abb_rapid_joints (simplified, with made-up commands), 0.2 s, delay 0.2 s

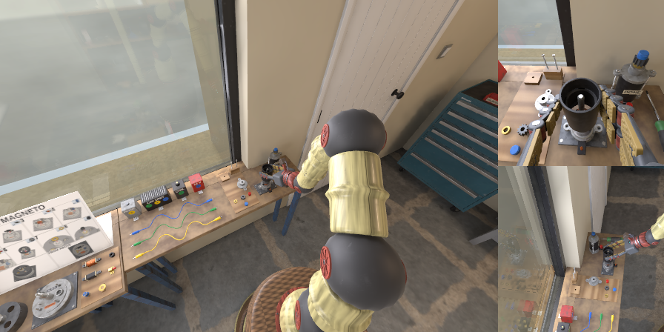R joints 21 14 43 105 130 42 17, 652 -79 148, 77 26 -58, 32 -95 0, 57. Torso joints 279. Camera 53 171 947, 63 -16 -76, -24 -97 0
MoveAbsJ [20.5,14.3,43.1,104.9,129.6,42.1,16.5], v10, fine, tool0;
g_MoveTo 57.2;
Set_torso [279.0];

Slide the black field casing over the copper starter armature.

MoveAbsJ [20.6,18.5,46.3,101.5,132.7,44.8,12.2], v150, fine, tool0;
g_MoveTo 48.3;
